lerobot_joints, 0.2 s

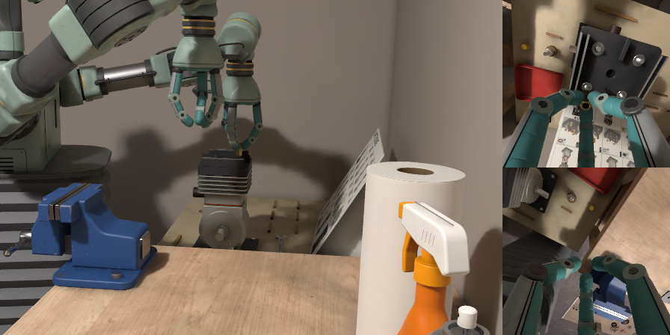R joints 130 45 -100 111 -98 120 -51, 399 -216 349, 0 0 -100, -25 -97 0, 16, tips 0 -16 147, 14 9 147, -14 8 146. L joints 99 7 -76 80 -135 136 144, 506 -16 268, 0 1 -100, -51 86 0, 7, tips 0 11 145, 10 -6 146, -10 -6 145. Torso joints 295. Base. Camera 314 -1334 494, 16 97 -21, 99 -16 3
{"right_j1.pos": 129.9, "right_j2.pos": 44.9, "right_j3.pos": -100.0, "right_j4.pos": 110.7, "right_j5.pos": -98.4, "right_j6.pos": 120.4, "right_j7.pos": -50.9, "right_grip.pos": 12, "right_thumb_x.pos": 0.0, "right_thumb_y.pos": -16.3, "right_thumb_z.pos": 146.6, "right_index_x.pos": 14.0, "right_index_y.pos": 8.7, "right_index_z.pos": 146.7, "right_middle_x.pos": -13.6, "right_middle_y.pos": 7.9, "right_middle_z.pos": 146.3, "left_j1.pos": 99.3, "left_j2.pos": 7.0, "left_j3.pos": -76.0, "left_j4.pos": 79.6, "left_j5.pos": -134.8, "left_j6.pos": 135.7, "left_j7.pos": 144.2, "left_grip.pos": 5, "left_thumb_x.pos": 0.0, "left_thumb_y.pos": 10.8, "left_thumb_z.pos": 145.4, "left_index_x.pos": 10.3, "left_index_y.pos": -5.7, "left_index_z.pos": 145.6, "left_middle_x.pos": -10.4, "left_middle_y.pos": -6.0, "left_middle_z.pos": 145.4, "t1.pos": 294.5, "forward.pos": 0.0, "left.pos": 0.0, "turn_left.pos": 0.0}

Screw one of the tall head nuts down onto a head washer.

{"right_j1.pos": 129.9, "right_j2.pos": 44.9, "right_j3.pos": -100.0, "right_j4.pos": 110.7, "right_j5.pos": -98.4, "right_j6.pos": 120.4, "right_j7.pos": -50.9, "right_grip.pos": 11, "right_thumb_x.pos": 0.0, "right_thumb_y.pos": -16.4, "right_thumb_z.pos": 146.6, "right_index_x.pos": 14.0, "right_index_y.pos": 8.7, "right_index_z.pos": 146.7, "right_middle_x.pos": -13.8, "right_middle_y.pos": 7.8, "right_middle_z.pos": 146.3, "left_j1.pos": 99.0, "left_j2.pos": 7.1, "left_j3.pos": -76.0, "left_j4.pos": 79.9, "left_j5.pos": -134.9, "left_j6.pos": 135.5, "left_j7.pos": 144.4, "left_grip.pos": 0, "left_thumb_x.pos": 0.0, "left_thumb_y.pos": -4.6, "left_thumb_z.pos": 136.8, "left_index_x.pos": -8.2, "left_index_y.pos": 5.7, "left_index_z.pos": 133.2, "left_middle_x.pos": 8.0, "left_middle_y.pos": 4.9, "left_middle_z.pos": 133.0, "t1.pos": 294.5, "forward.pos": -0.1, "left.pos": -0.2, "turn_left.pos": 0.0}
